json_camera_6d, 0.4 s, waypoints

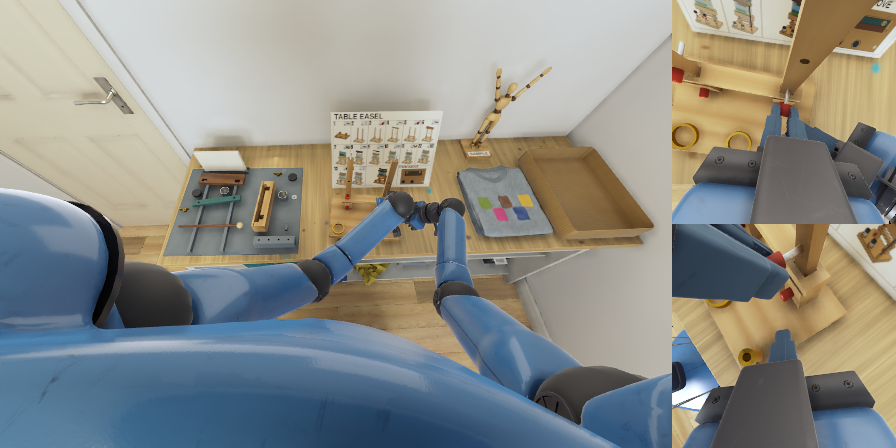R 236 -19 942, -56 11 82, 45 -80 41, 0. L 182 -68 896, 2 -7 100, 100 4 -2, 12. Base. Camera 1593, 0 -49 -87
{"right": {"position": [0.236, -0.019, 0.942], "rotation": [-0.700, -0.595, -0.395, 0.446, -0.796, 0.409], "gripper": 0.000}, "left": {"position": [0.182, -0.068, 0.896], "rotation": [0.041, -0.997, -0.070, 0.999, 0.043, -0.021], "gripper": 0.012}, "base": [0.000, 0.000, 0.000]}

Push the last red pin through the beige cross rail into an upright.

{"right": {"position": [0.235, -0.008, 0.951], "rotation": [-0.706, -0.602, -0.372, 0.443, -0.786, 0.432], "gripper": 0.000}, "left": {"position": [0.184, -0.091, 0.911], "rotation": [0.040, -0.996, -0.077, 0.999, 0.042, -0.021], "gripper": 0.000}, "base": [0.000, 0.000, 0.000]}
